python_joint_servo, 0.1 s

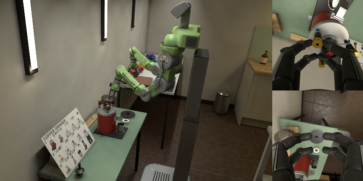R joints 28 -6 66 53 118 150 -102, 471 -406 1050, 0 0 -100, -98 -21 0, 20, tips 19 -18 131, 18 18 130, -18 18 130, -18 -18 130. L joints -28 5 30 79 122 129 89, 527 12 996, 25 9 -96, -35 94 -1, 19, tips 18 16 146, 18 -18 146, -18 -7 143, -18 7 143. Torso joints 847. Base. Camera -53 1595 1811, 21 -89 -40, -96 -26 7
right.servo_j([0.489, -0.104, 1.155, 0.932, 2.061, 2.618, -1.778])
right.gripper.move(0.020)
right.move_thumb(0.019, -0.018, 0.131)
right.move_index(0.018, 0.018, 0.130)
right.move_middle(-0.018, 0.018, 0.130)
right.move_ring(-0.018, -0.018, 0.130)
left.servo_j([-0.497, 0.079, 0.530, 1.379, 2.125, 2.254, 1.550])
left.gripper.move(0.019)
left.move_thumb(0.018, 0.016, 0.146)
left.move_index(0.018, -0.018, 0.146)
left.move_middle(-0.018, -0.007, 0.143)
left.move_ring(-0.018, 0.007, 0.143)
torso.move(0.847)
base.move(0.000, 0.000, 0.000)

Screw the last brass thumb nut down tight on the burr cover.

right.servo_j([0.490, -0.103, 1.154, 0.933, 2.062, 2.617, -1.777])
left.servo_j([-0.441, 0.019, 0.563, 1.417, 2.329, 2.151, 1.063])
left.gripper.move(0.003)
left.move_thumb(0.018, 0.004, 0.141)
left.move_index(0.018, 0.000, 0.139)
left.move_middle(-0.018, 0.000, 0.140)
left.move_ring(-0.018, 0.000, 0.140)
